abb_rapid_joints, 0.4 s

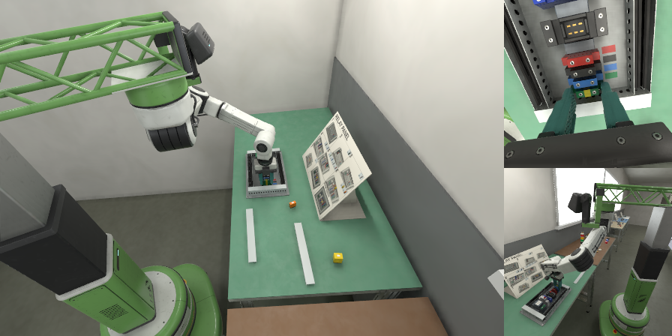R joints -76 78 122 107 -67 -64 72, 651 130 52, 0 0 -100, 93 -37 0, 38. Torso joints 533. Base. Camera 336 -599 877, 24 69 -68, 91 -40 -9
MoveAbsJ [-75.8,77.5,122.3,106.7,-66.7,-64.0,71.9], vmax, fine, tool0;
g_MoveTo 37.7;
Set_torso [532.6];
Set_base [0.0,0.0,0.0];

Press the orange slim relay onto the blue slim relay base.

MoveAbsJ [-71.2,78.3,118.3,110.2,-68.0,-68.6,61.2], vmax, fine, tool0;
g_MoveTo 40.7;
Set_torso [534.0];
Set_base [0.0,-0.1,0.0];
